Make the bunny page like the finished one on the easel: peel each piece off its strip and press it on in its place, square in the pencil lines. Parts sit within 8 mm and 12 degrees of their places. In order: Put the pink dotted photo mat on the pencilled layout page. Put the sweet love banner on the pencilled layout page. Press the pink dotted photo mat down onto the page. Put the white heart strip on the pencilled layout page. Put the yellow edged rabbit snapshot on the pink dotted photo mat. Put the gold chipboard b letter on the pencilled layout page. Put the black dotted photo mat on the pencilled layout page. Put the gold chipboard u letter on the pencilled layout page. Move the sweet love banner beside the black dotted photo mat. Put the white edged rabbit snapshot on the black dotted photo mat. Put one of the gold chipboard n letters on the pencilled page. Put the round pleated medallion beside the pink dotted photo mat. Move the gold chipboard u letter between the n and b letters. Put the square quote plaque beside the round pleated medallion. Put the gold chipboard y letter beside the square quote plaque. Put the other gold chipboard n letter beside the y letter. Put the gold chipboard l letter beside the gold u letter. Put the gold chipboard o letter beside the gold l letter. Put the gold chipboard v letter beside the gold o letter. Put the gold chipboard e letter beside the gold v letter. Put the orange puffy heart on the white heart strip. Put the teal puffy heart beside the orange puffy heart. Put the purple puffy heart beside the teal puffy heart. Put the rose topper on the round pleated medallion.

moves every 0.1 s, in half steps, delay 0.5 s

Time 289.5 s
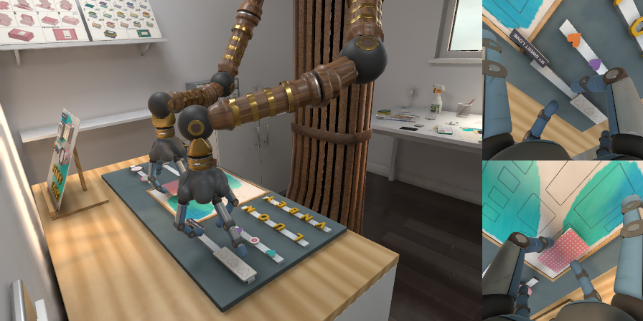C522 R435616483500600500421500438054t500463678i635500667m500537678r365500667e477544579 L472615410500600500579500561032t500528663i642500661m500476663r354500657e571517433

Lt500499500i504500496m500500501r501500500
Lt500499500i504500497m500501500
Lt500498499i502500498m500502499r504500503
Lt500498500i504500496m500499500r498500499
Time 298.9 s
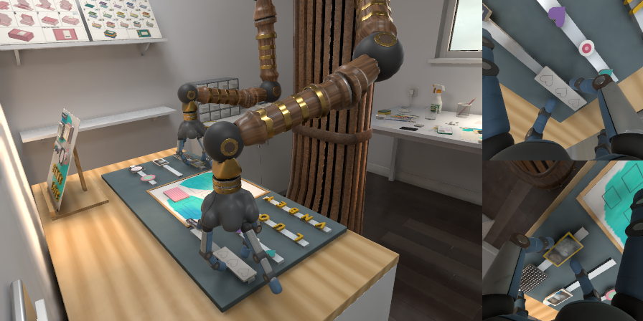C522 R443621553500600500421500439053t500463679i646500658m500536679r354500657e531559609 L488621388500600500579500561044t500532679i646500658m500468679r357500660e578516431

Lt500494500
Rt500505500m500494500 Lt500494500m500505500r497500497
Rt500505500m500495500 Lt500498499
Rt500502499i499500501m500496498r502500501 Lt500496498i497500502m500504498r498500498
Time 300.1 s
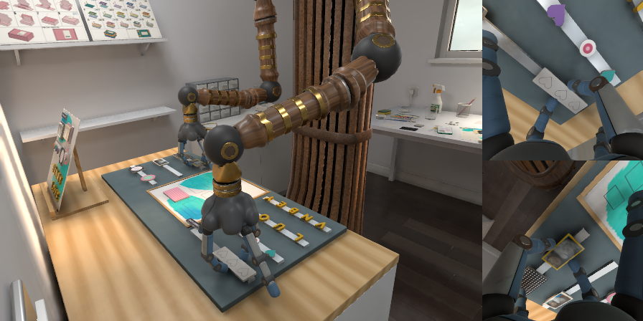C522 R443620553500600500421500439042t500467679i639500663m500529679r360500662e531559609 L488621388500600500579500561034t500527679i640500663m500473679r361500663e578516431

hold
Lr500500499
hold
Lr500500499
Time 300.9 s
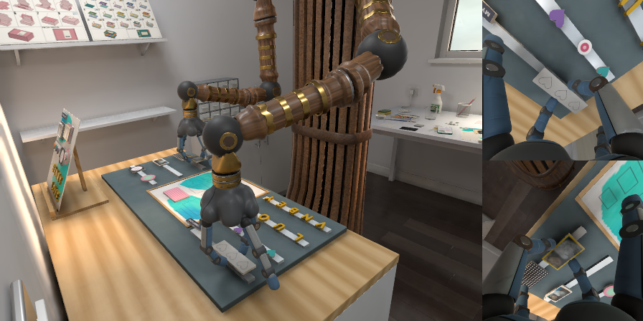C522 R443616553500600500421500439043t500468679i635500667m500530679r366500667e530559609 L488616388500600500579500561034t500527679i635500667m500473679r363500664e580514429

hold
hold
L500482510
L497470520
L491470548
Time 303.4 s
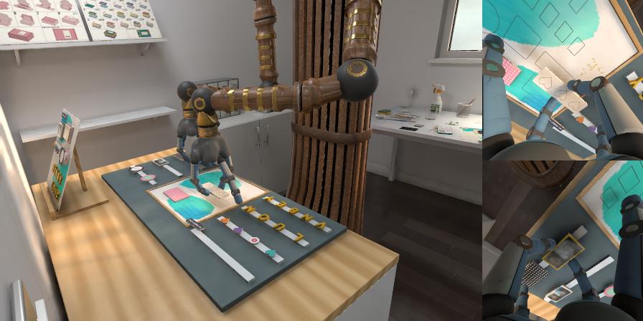C522 R443616553500600500421500439043t500468679i635500667m500530679r366500667e530559609 L470614470500600500579500561034t500527679i635500667m500472679r366500666e571531447

hold
L502500501
L503510500
L503520500
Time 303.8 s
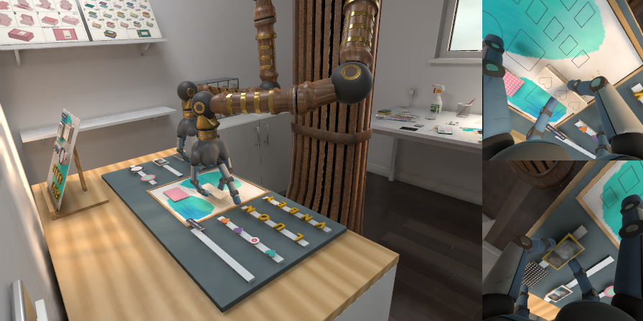C522 R443616553500600500421500439043t500468679i635500667m500530679r366500667e530559609 L470616473500600500579500561034t500527679i635500667m500472679r366500666e570532449

L503522500
L502518501t500498499m500503499
Lt500499500m500501500
Lt500501500m500499500
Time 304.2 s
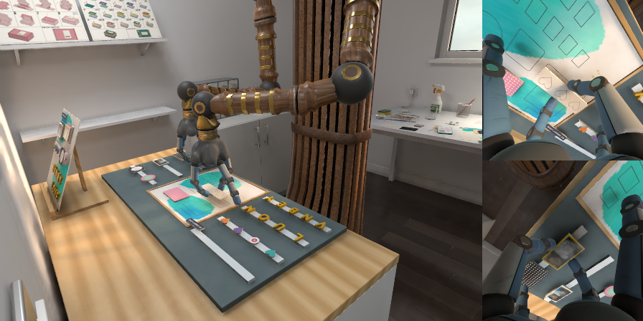C522 R443616553500600500421500439043t500468679i635500667m500530679r366500667e530559609 L470617473500600500579500561034t500527679i635500667m500472679r366500666e571533449

L502500501t500502500m500499500
Lt500502500m500498500
Lt500503500m500497500
Lt500504500
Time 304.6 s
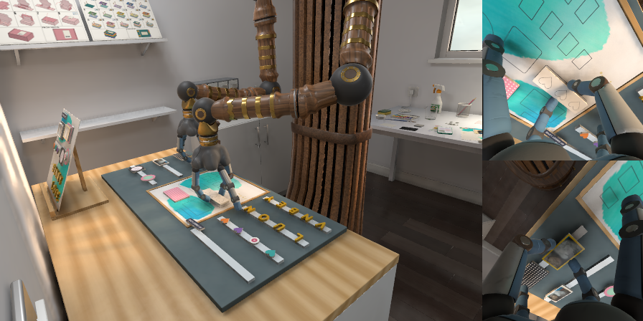C522 R443616553500600500421500439043t500468679i635500667m500530679r366500667e530559609 L470621472500600500579500561035t500527680i635500667m500472679r366500666e571534451

Lm500497500
L502496504m500497500
L502486504496500502500t500502501
L498476499494498505500t500501500i504500497m500501500r496500497
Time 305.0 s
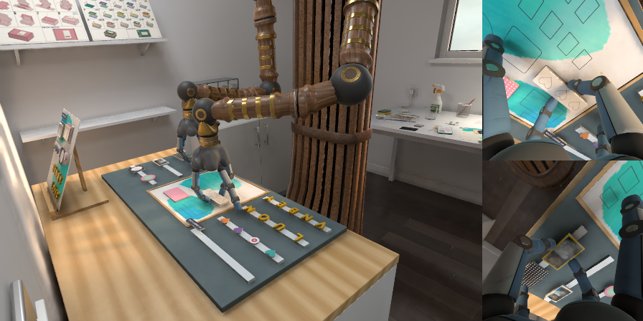C522 R443616553500600500421500439043t500468679i635500667m500530679r366500667e530559609 L470621472500600500579500561039t500529679i635500667m500470679r366500666e571534451

L484482485491500511500t500499500i507500494r493500495
L468492476490500513500i509500493r491500493e492490491
L473502479494500508500i507500494r493500494
L486506489498500503500i505500496r495500496
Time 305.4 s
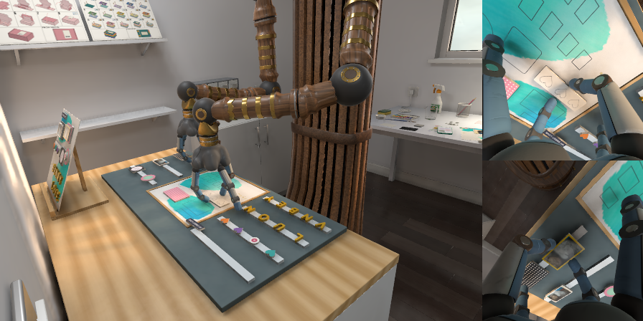C522 R443616553500600500421500439043t500468679i635500667m500530679r366500667e530559609 L470620473499600499579501561044t500532679i635500667m500467679r366500666e571534450

L494508498
R502498501 L499510502
L502508501
Lt500501500
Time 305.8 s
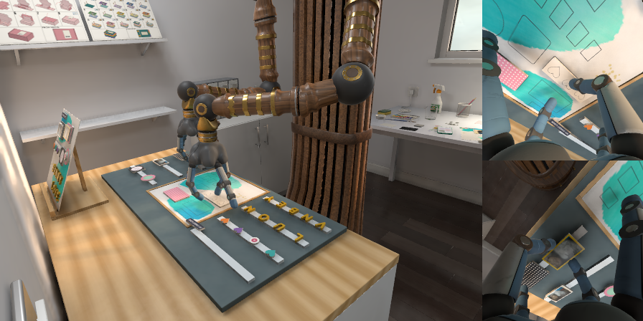C522 R443616553500600500421500439043t500468679i635500667m500530679r366500667e530559609 L465618468493600494579510561042t500531679i643500660m500469679r357500660e570532449

hold
Lt500503501
R500496500 L500502500
R501484496 L503488500
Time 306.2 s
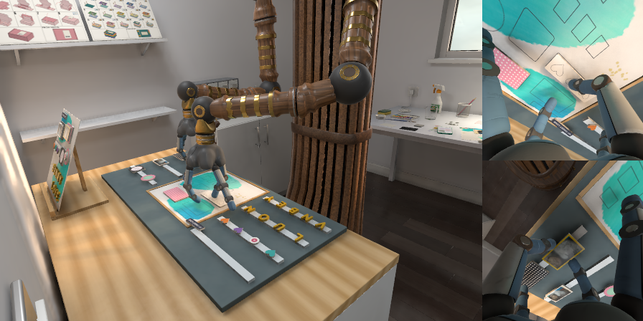C522 R443616553500600500421500439043t500468679i635500667m500530679r366500667e530559609 L464619468492600494579510561040t500529678i646500658m500469679r354500658e570532450

R501474486 L511472499t500500501m500502500
R497474465 L537460488501500498500t500498499i499500501m500504498r501500501
R495480444 L564458479502500497500t500497499i495500504m500504498r505500504e555492474
R494488435 L583470470504500495500t500499500i500500499m500501500r500500499e571492474
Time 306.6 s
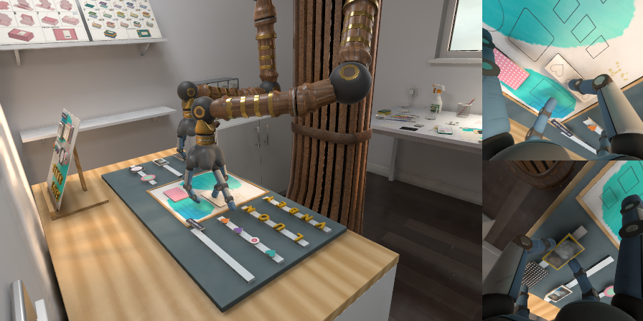C522 R443616553500600500421500439043t500468679i635500667m500530679r366500667e530559609 L464619468493600494579510561042t500531678i646500658m500469679r354500658e570532450

R495494434 L594484466505500494500t500498500i497500502m500502500r502500502e577494478
R494496432 L595494465505500494500i496500503r504500503e581494484
R493498434 L597498466506500492500t500500501i503500498m500499501r498500498e578492487
R493498434 L597498466504500491500i504500497e575488487
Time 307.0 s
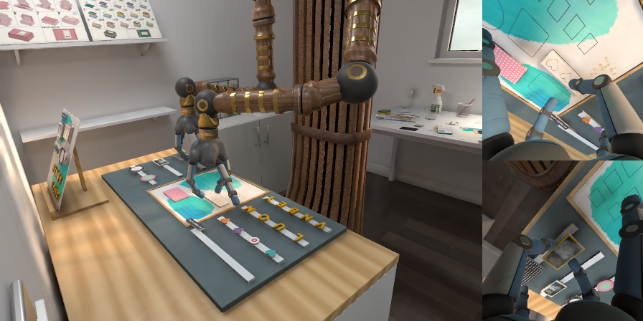C522 R442611543500600500421500439043t500468679i635500667m500530679r366500666e524559608 L473612464493600495579509561037t500529678i643500660m500472677r357500660e577532446

R491498436 L597498466503500492500e577484488
R491498436 L597498466e580480491
R494498435e434484477 L597500466e583478493
R494498435 L598504467e584476496
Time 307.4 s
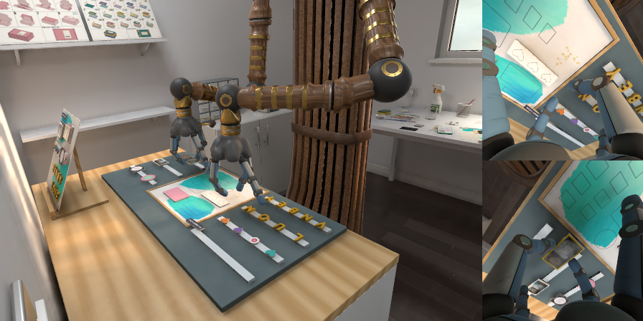C522 R441611530500600501421501439043t500468679i635500667m500530679r366500666e511558605 L491610458496600498579504561035t500528678i642500661m500473678r359500662e596531443

R491498436 L594506469
R493498434497500500500 L582512472
R491500436 L565518477
R491502436 L541520486
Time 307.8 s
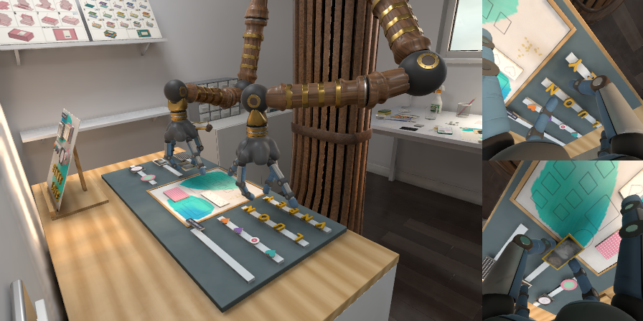C522 R439611515500600501421501439043t500468679i635500667m500530679r366500666e497556600 L512610450499600499579501561037t500529679i646500658m500472679r354500657e616526441

R491504436 L518518496
R490512437
R493518444 L500500503501500498500
R495518464
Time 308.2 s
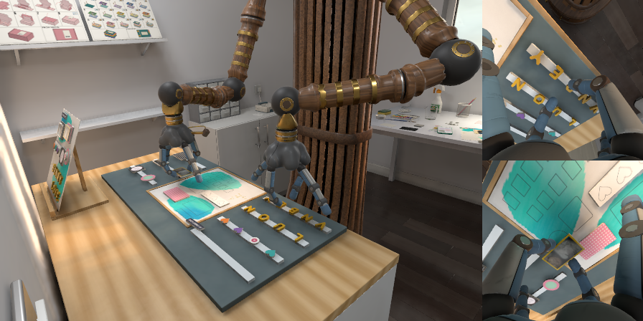C522 R438611500500600501421500439043t500468679i635500667m500530679r366500666e485551592 L530613443499600499579501561037t500529679i646500658m500472679r354500657e632522442

R498516486 L502498504
R500508500
hold
hold
